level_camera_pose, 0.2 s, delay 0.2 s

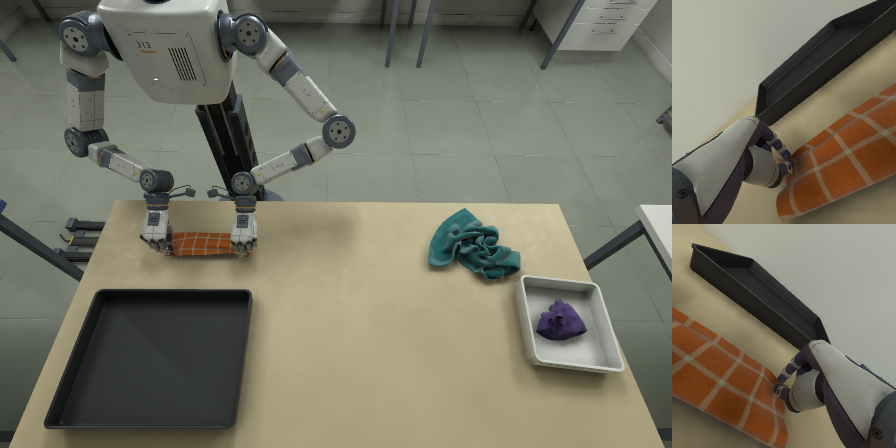R -517 973 518, -1 97 -26, -2 -26 -97, 0, tips 15 39 123, 17 54 124, 7 44 65, -10 41 58, -22 41 52. L -278 973 513, -1 97 -26, 2 26 97, 0, tips 16 -39 123, 17 -55 124, 7 -44 65, -10 -42 58, -22 -41 52. Base. Camera 992, 1 84 54, 100 -2 0
R371743379499597474498474403000t500500500i500500500m500500500r500500500l500500500 L430743378499597474502526597000t500500500i500500500m500500500r500500500l500500500 B500500500

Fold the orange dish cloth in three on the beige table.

R371743378499597474498474403015t500485501i499511501m500499508r500499507l501498507 L430743377499597474502526597015t499516501i498489501m499501508r500501507l501502507
